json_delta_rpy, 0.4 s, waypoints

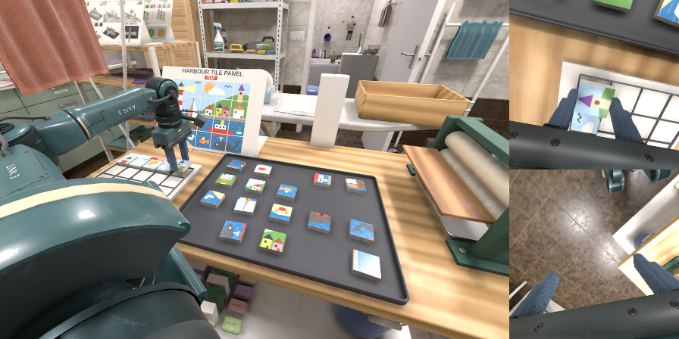R 380 -338 1098, 0 0 -100, 0 100 0, 110. L 284 630 852, 1 -1 -100, -86 -52 0, 47. Base. Head 49 34. Camera 88 67 1196, 55 62 -56, 75 -66 0

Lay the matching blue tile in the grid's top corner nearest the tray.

{"right": {"position": {"x": -0.1, "y": -0.2, "z": -0.2}}, "left": {"position": {"x": -0.8, "y": 2.0, "z": 0.2}, "rotation": {"roll": 0.3, "pitch": 0.4, "yaw": 0.5}, "grip": 0.32}}
